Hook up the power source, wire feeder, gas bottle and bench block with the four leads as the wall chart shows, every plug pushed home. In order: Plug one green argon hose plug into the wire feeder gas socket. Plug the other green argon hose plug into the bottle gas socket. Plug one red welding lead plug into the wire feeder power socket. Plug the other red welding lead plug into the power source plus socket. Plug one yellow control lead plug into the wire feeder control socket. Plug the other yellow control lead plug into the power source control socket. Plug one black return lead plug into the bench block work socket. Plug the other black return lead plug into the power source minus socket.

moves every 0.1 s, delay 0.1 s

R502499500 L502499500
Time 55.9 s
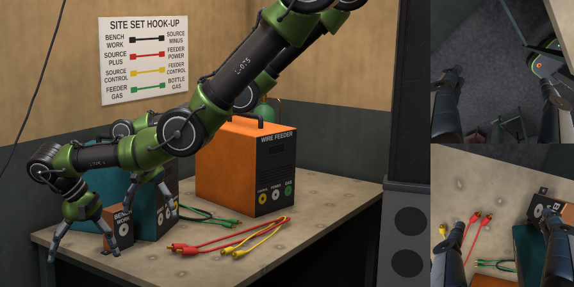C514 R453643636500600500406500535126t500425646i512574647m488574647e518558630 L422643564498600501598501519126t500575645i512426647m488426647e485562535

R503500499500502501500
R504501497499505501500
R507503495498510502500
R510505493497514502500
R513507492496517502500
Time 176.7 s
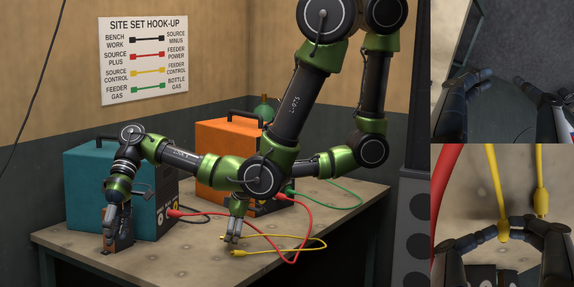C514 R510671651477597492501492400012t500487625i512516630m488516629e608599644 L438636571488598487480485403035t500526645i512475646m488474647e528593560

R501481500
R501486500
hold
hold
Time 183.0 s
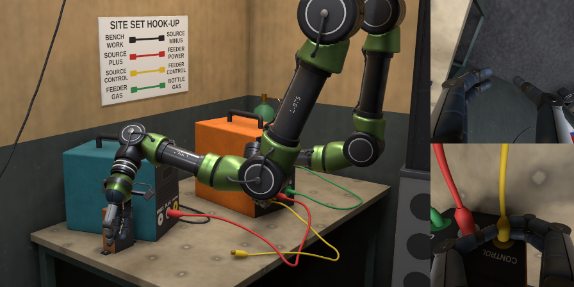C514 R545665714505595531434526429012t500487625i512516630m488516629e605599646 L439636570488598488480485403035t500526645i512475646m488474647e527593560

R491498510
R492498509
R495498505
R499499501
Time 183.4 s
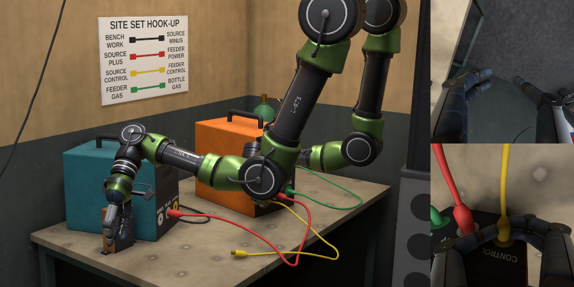C514 R545665715505595531435526429012t500487624i512517630m488516629e605599647 L439636570487598488480485403035t500526645i512475646m488474647e527593560

R501499498
R503499496
R503499496
hold
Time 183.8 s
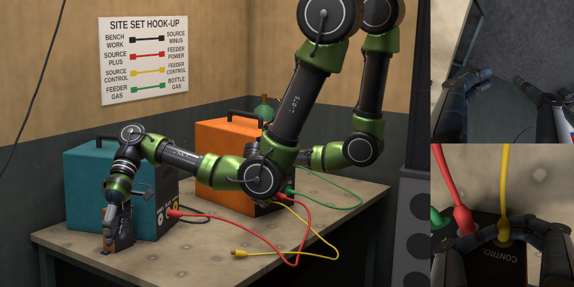C514 R545665714504595531434526429012t500487625i512516630m488516629e606599646 L438636571488598487480485403035t500526645i512475646m488474647e527593560

hold
hold
hold
hold
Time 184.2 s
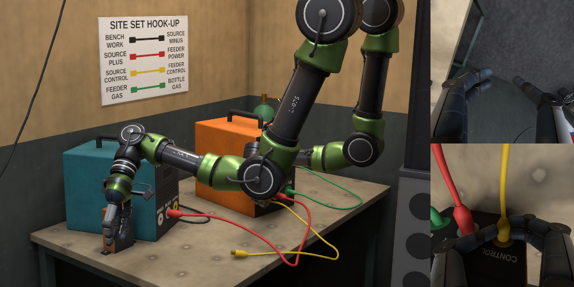C514 R545665714504595531434526429012t500487625i512516630m488516629e606599646 L438636571488598487480485403035t500526645i512475646m488474647e528593560

Rt500507497i500492497m500493497
Rt500500499i500499500m500499500
Rt500499500i500501500m500501500
Rt500498499i500503499m500503499
Rt500497500i500504499m500504499
Rt500494501i500505500m500505500
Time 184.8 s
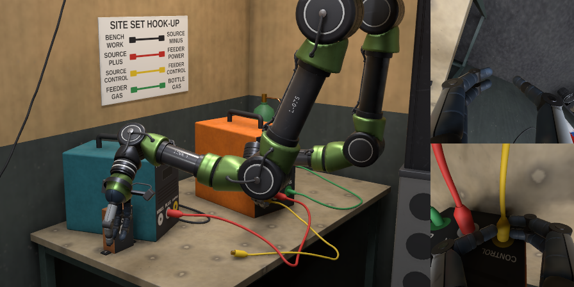C514 R545665714505595531434526429017t500484625i512518630m488518630e607599645 L439636571488598487480485403035t500526645i512475646m488474647e528593560

Rt500493503
Rt500494503m500503501
Rt500496503
R500499501
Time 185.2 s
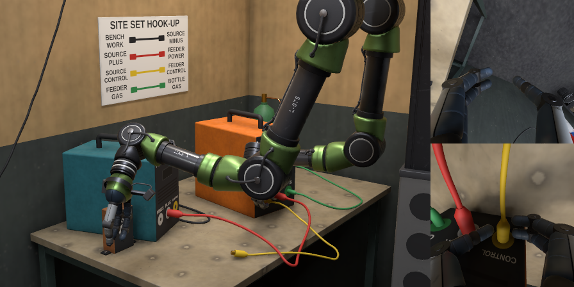C514 R545665713505595531434526429028t500477628i512523630m488522630e607599645 L438636571488598487480485403035t500526645i512475646m488474647e528593560

hold
hold
R501494499
R501485496500499500500
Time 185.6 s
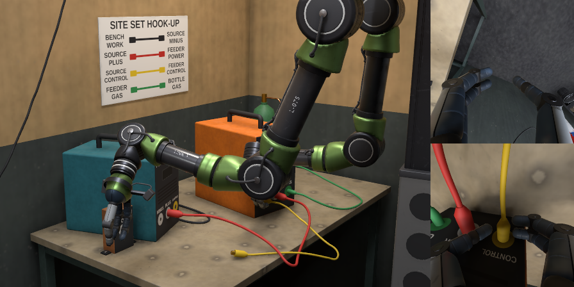C514 R545665714505595531434526429030t500476629i512523630m488523630e607599646 L438636571488598487480485403035t500526645i512475646m488474647e528593560

R500475490499498500500
R498468483499497500500
R494468475498495501500
R489471469497493501500
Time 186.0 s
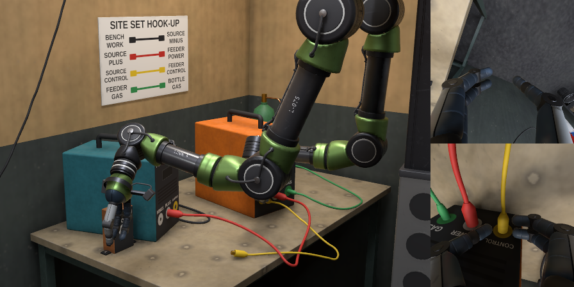C514 R544657710504595530436525427030t500476629i512523630m488523630e610599644 L438636571488598487480485403035t500526645i512475646m488474647e528593560

R485477464496491501500
R482481461496490501500
R481482460495489502500
R481482459495489503500
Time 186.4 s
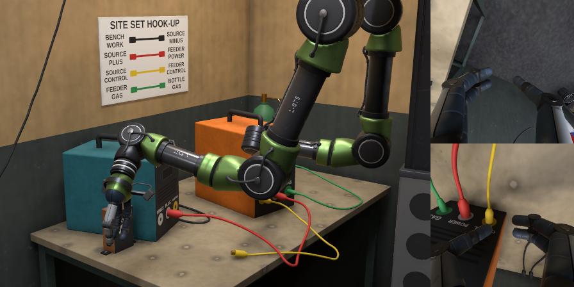C514 R539649698500596527444522420030t500476629i512523630m488523630e612599643 L438636571488598487480485403035t500526645i512475646m488474647e528593560

R482481460495489503500
R484481459496489503500
R485483459495489503500
R486485459495489504500
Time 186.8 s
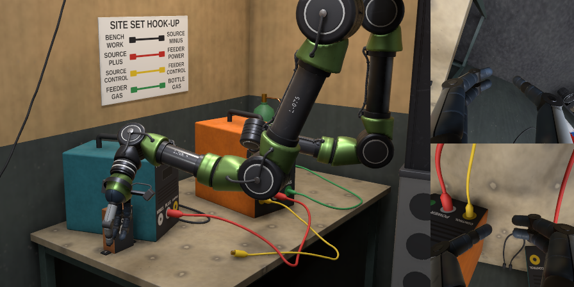C514 R532643685493597522454516413030t500476629i512523630m488523630e613599643 L438636571488598487480485403035t500526645i512475646m488474647e528593560

R487489460495489504500
R488493459495488503500
R489498459495488503500
R490503459495488502500
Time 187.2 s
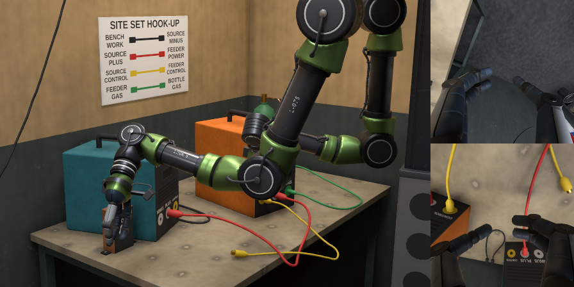C514 R528640671487598515465510407030t500476629i512523630m488523630e614599644 L438636571488598487480485403035t500526645i512475646m488474647e528593560

R491508459495488502500
R492513460495488502500
R494517460494487503500
R494519461494487503500
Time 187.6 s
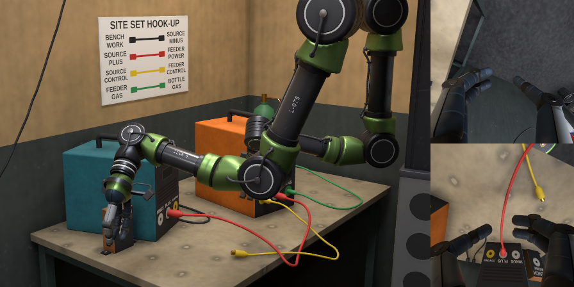C514 R524643657483598508478504402030t500476629i512523630m488523630e615599644 L438636571488598487480485403035t500526645i512475646m488474647e528593560

R496521462494487503500
R496523464495487503500
R497525466495487503500
R498527468495488504500
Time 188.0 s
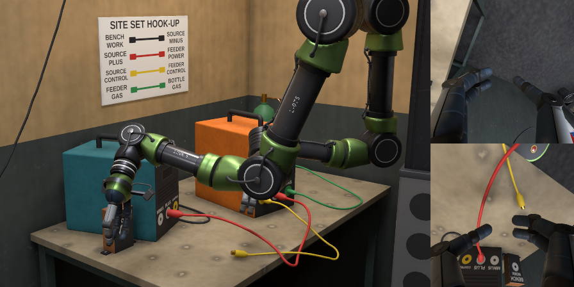C514 R522650645480598500493498400030t500476629i512523630m488523630e617599645 L438636571488598487480485403035t500526645i512475646m488474647e528593560

R499529472495489504500
R501530478496492503500
R501528485497494502500
R502524491
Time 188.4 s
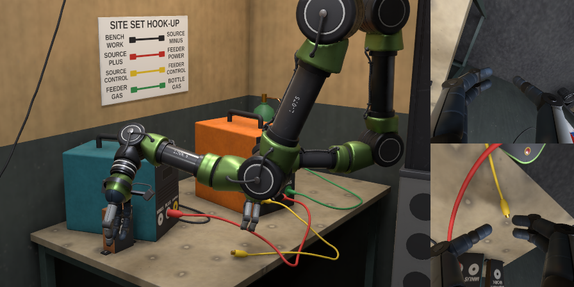C514 R521660635477597493505493400030t500476629i512523630m488523630e618599646 L438636571488598487480485403035t500526645i512475646m488474647e528593560

R502518495498498501500
hold
hold
hold
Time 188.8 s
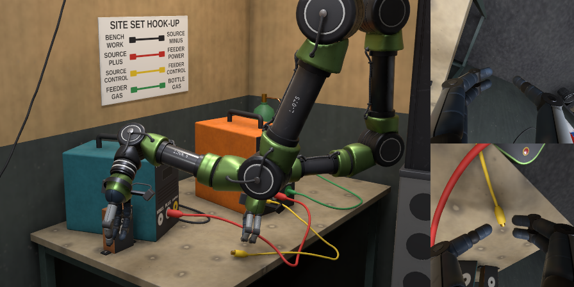C514 R521665634476597490507492401030t500476629i512523630m488523630e618599646 L438636571488598487480485403035t500526645i512475646m488474647e528593560

hold
R499502501499497502500
R497505500498495505500
R496508500497493508500
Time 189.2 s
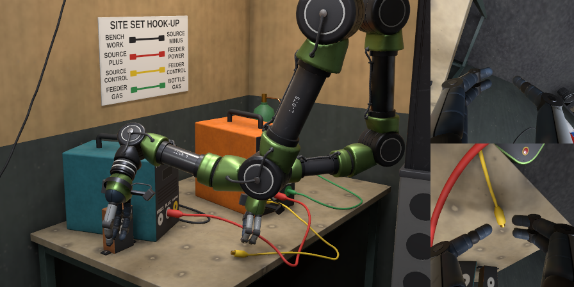C514 R521666634475596488510491401030t500476629i512523630m488523630e619599646 L438636571488598487480485403035t500526645i512475646m488474647e528593560

R496510500497492510500
R495510500497491510500
R495512500497491510500
R495514500497492509500
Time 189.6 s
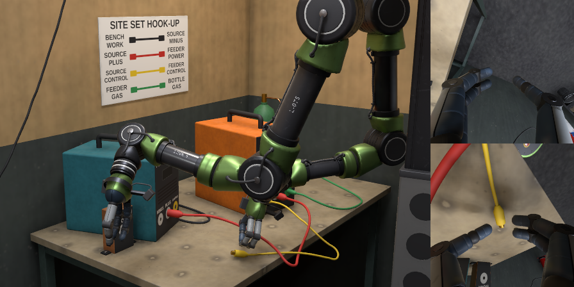C514 R519670634466592482521489403030t500476629i512523630m488523630e623598647 L439636571488598487480485403035t500526645i512475646m488474647e528593560

R497518500497493508500
R499520500
R500519500
R500513500
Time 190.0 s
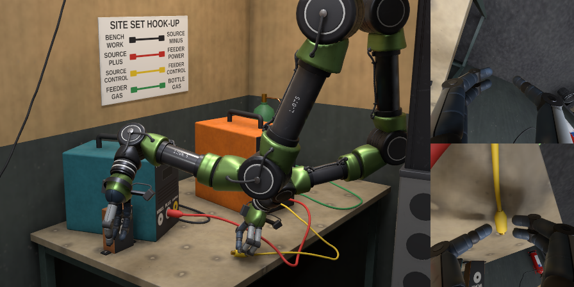C514 R517676634461589478527488405030t500476629i512523630m488523630e624598647 L438636571488598487480485403035t500526645i512475646m488474647e528593560

hold
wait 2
R502502499
R503503498t500503499i500498499m500498499
Rt500510495i500493497m500493497
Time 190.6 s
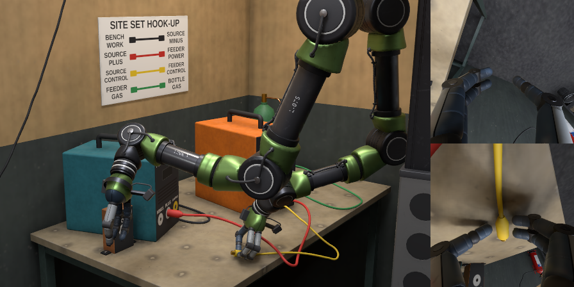C514 R517678634461589478527488405029t500476629i512523630m488523630e624598647 L438636571488598487480485403035t500526645i512475646m488474647e528593560

R503503499t500516491i500488495m500488495
Rt500518490i500485494m500485494
Rt500511494i500490496m500489496
Rt500507498i500492498m500491497
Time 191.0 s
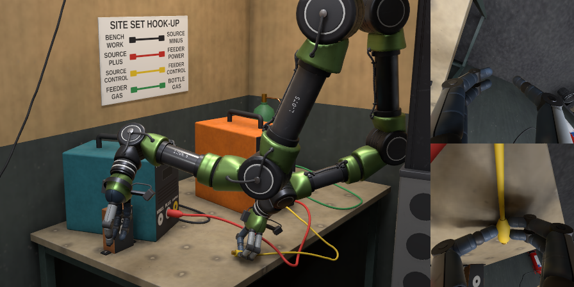C514 R518679633461589478527488405012t500487624i512516628m488517628e624598647 L438636571488598487480485403035t500526645i512475646m488474647e528593560

Rt500506499
R501498500t500508498i500491498
R500496500t500510495i500490497m500490496
R500492500t500512492i500489495m500488494
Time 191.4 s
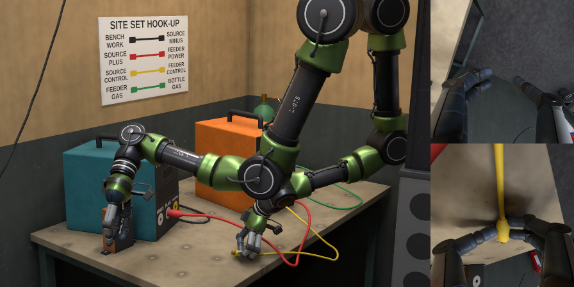C514 R518678633461589478527488405013t500486626i512515629m488516629e624598647 L439636571488598487480485403035t500526645i512475646m488474647e528593560

R500487500t500513492
R501482499t500514492i500487494m500487494
R501477499
R501475499
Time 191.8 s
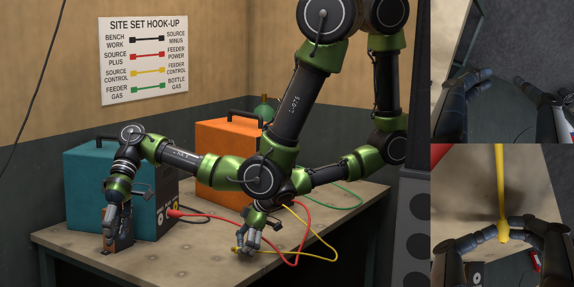C514 R518674633461589478527488405012t500486626i512515629m488516629e626598647 L438636571488598487480485403035t500526645i512475646m488474647e528593560

R501476500
R501482500
R501487500
hold
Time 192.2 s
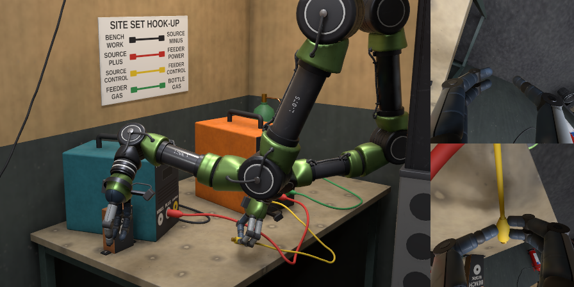C514 R518667633461589478527488405012t500486626i512515630m488516630e627597648 L438636571488598487480485403035t500526645i512475646m488474647e528593560

R501496500i500486492m500486492
hold
hold
hold
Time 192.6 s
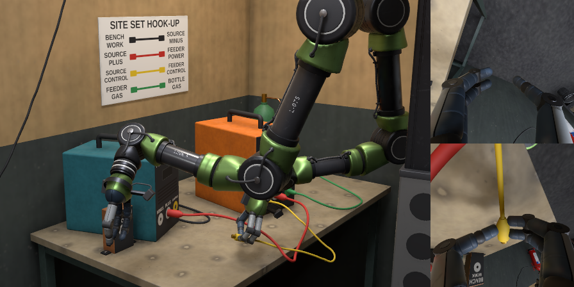C514 R518666633461589478527488405012t500486626i512515630m488516629e627597648 L438636571488598487480485403035t500526645i512475646m488474647e528593560

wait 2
R499493500
R498486502499501500500
R494478506498503499500
R490473510497505498500
R485470516496508497500
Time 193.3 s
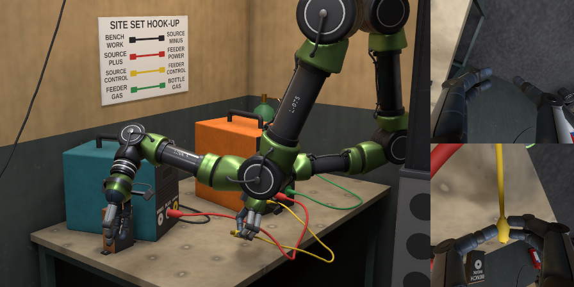C514 R517661634461589477526487404012t500486626i512515630m488516629e627598647 L438636571488598487480485403035t500526645i512475646m488474647e528593560

R481469521495509496500
R479469525494510496500
R478470528494510496500
R478472530494509497500
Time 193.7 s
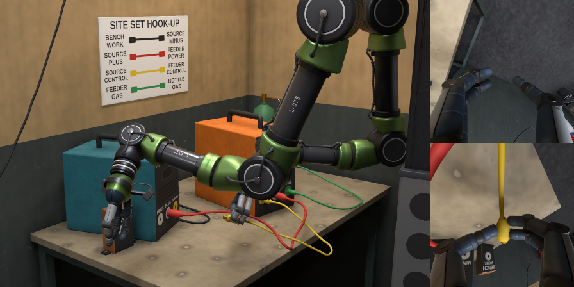C514 R510651641462589476515480403012t500486626i512515630m488516629e619599644 L438636571488598487480485403035t500526645i512475646m488474647e528593560

R479474532494509498500
R480478535495508498500
R481482537496508498500
R481488539496508497500
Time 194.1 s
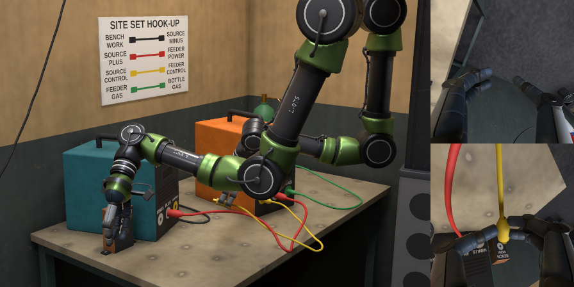C514 R503643652462588473505473404012t500486626i512515630m488516629e610599644 L438636571488598487480485403035t500526645i512475646m488474647e528593560

R481494541496508497500
R481500543495508497500
R482506546494508496500
R484511546494508496500t500513493i500486491
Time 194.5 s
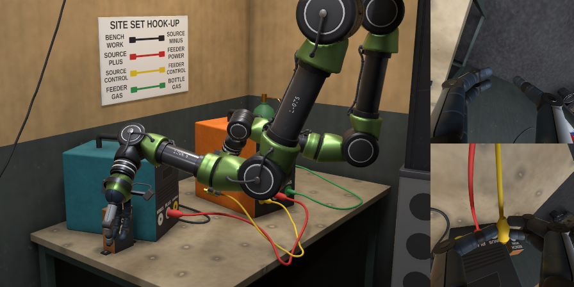C514 R496642666462588472495467406012t500486626i512515630m488516629e599598647 L438636571488598488480485403035t500526645i512475646m488474647e528593560

R486515546493508496500
R489519543493508496500
R491521539493507496500
R492524532493506496500
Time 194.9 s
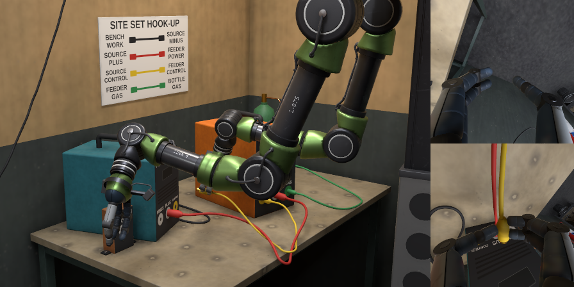C514 R491647681464587467485460410012t500486626i512515629m488515629e589596653 L438636571488598487480485403035t500526645i512475646m488474647e528593560

R493526525493505496500
R492528517493504496500
R491528512494502496500
R488526507495501497500
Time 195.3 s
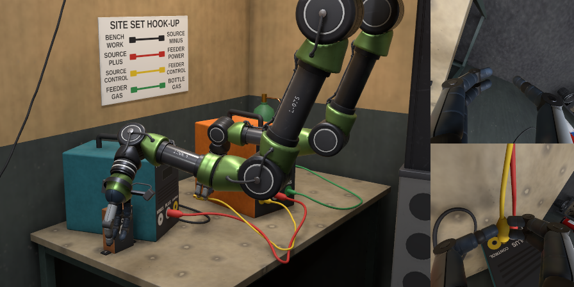C514 R489656689466586462478453414012t500486626i512515629m488515629e580593658 L438636571488598487480485403035t500526645i512475646m488474647e528593560

R485522505497501498500
R485516504
R486510503
R491504502500500500500
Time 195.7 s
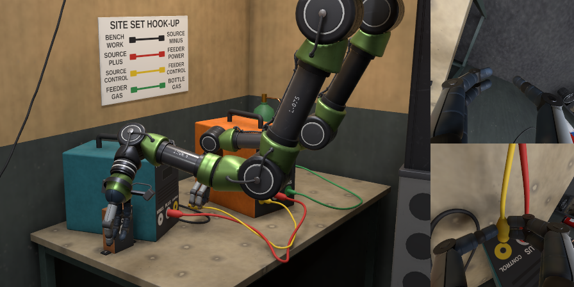C514 R484664691468585458476450417012t500486626i512515629m488515629e573589662 L438636571488598487480485403035t500526645i512475646m488474647e528593560

R496501501
hold
hold
hold
R494500502
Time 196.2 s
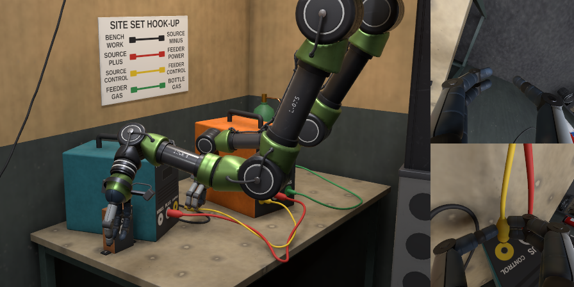C514 R482665691468585458476450417012t500486626i512515629m488515629e572589663 L439636571488598487480485403035t500526645i512475646m488474647e528593560

R487500504
R482500505
R482500506
R485500505
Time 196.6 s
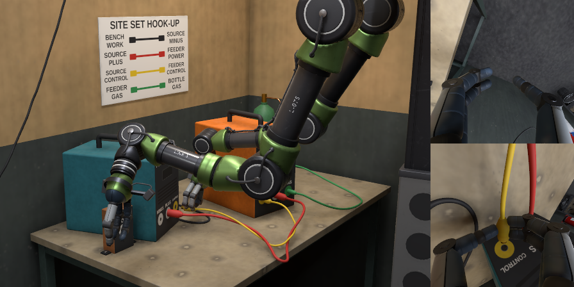C514 R478665693468585458476450417012t500486626i512515629m488515629e566585665 L438636571488598487480485403035t500526645i512475646m488474647e528593560

R488499504
R490499503
R492498503
R494499502
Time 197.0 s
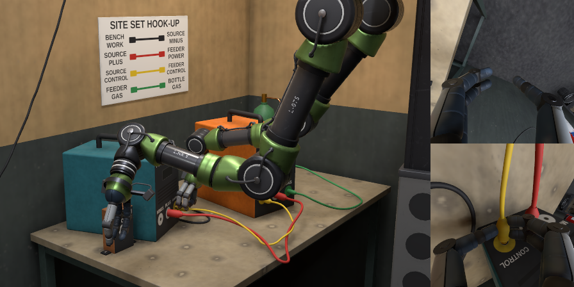C514 R474665694468585458476450417012t500486626i512515629m488516629e561582667 L439636571488598487480485403035t500526645i512475646m488474647e528593560

R495499502
hold
hold
hold
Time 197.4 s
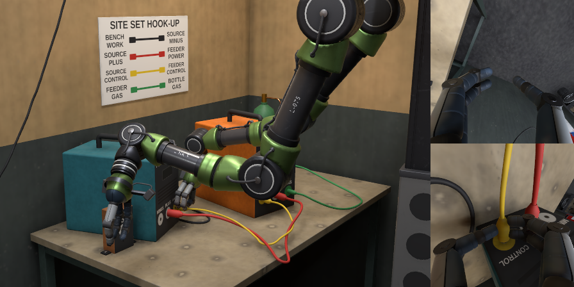C514 R473665694468585458476450417012t500486626i512515629m488516629e560581667 L439636571488598488480485403035t500526645i512475646m488474647e528593560

R495499502
R492499503
R489498504
R486498505t500514491i500487493m500486494
R484498506
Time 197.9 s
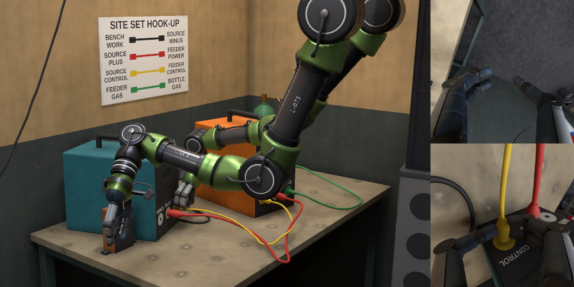C514 R472665694468585458476450417012t500486626i512515629m488516629e558579668 L439636571487598488480485403035t500526645i512475646m488474647e528593560

R484499506
hold
R486498505
R491499504
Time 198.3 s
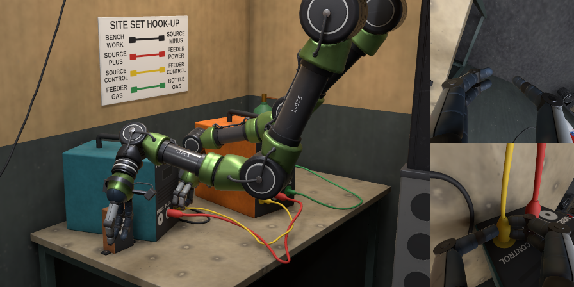C514 R471665695468585458476450417012t500487625i512516629m488516629e556577670 L439635570487598488480485403035t500526645i512475646m488474647e527593560

R496499502
R500499500
R503499499
R503499499
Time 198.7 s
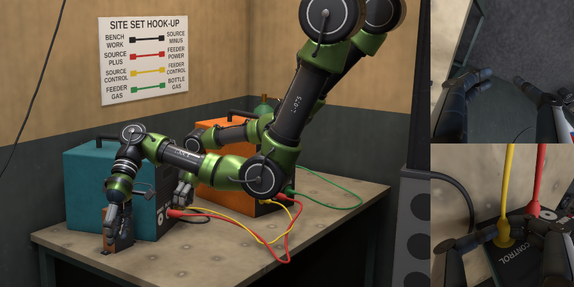C514 R472665695467585459476450416012t500487625i512516629m488516629e559580668 L439636571488598487480485403035t500526645i512475646m488474647e527593560

hold
hold
hold
hold
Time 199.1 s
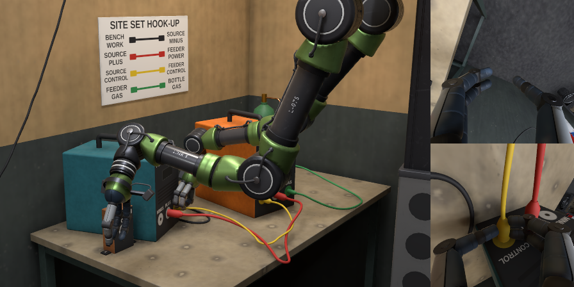C514 R472665695467585459476450417012t500487625i512516629m488516630e560581668 L438636571488598487480485403035t500526645i512475646m488474647e528593560

hold
Rt500507496i500493497m500492497
Rt500500499i500499500m500499500
Rt500499500i500501500m500501500
Rt500498500i500503500m500502500
Rt500497500i500504500m500503500
Rt500494501i500505500m500505500
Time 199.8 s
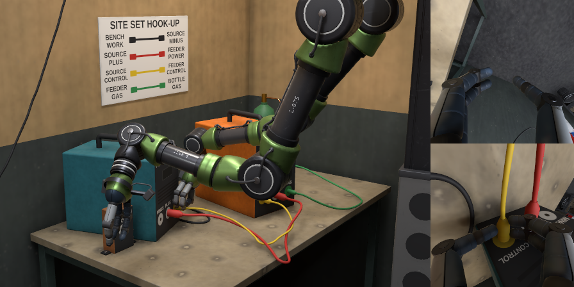C514 R472665695468585458476450417017t500484626i512518630m488518630e560581668 L438636571488598487480485403035t500526645i512475646m488474647e528593560

Rt500493502i500505500m500506500
Rt500494503m500504500
hold
Rt500498502
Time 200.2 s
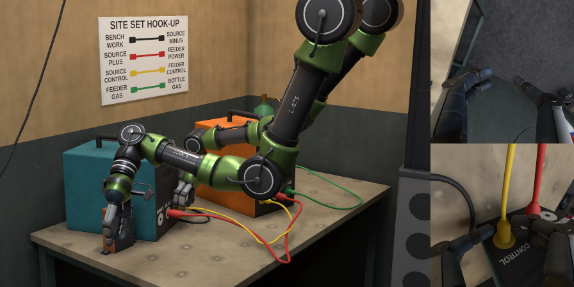C514 R472665695468585458476450417030t500476629i512523630m488524630e560581668 L438636571488598487480485403035t500526645i512475646m488474647e528593560

hold
R500499500
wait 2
R501497500 L500497500501500501500
R502495500 L498494500502500502500
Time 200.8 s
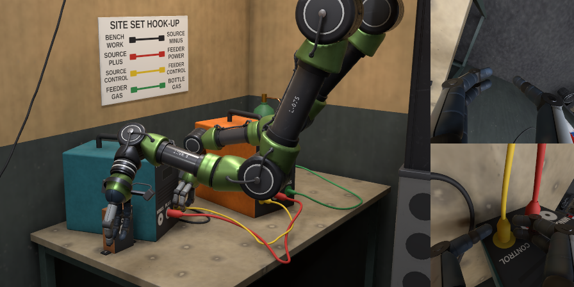C514 R472665695468585458476450417030t500476629i512523630m488524630e560581668 L438636571488598487480485403035t500526645i512475646m488474647e528593560

R503491500 L496488500503501504500
R503487501500500501500 L493483499504501506500
R504483501 L491479499506501508500
R505479502501499503500 L490476499506501509500
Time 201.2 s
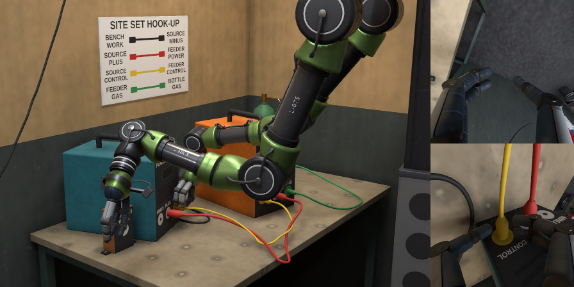C514 R472662695467585459476450416031t500476629i512523630m488524630e562582667 L436632571483598491480488403035t500526645i512475646m488474647e529594559

R507476503501499503500 L490475500507501509500
R509474504501499504500 L490474500507501509500
R510471505501499505500 L490473499507502509500
R511469505502499506500 L490473499507502509500
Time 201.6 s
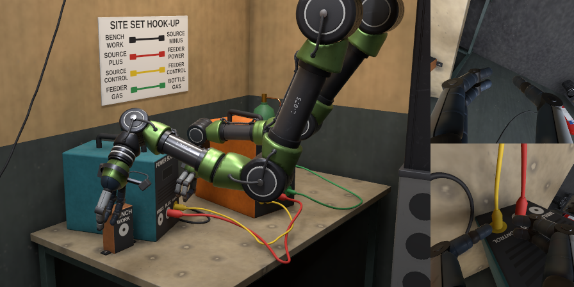C514 R474655696465584459479451416031t500476629i512523630m488524630e568586665 L432624571473596499479494402035t500526645i512475646m488474647e529594558

R512466505502498506500 L491474499507502509500
R513464505503498507500 L491474499506501510500
R515461504503498508500 L492473499506501510500
R517459504504499508500 L492473498506502510500
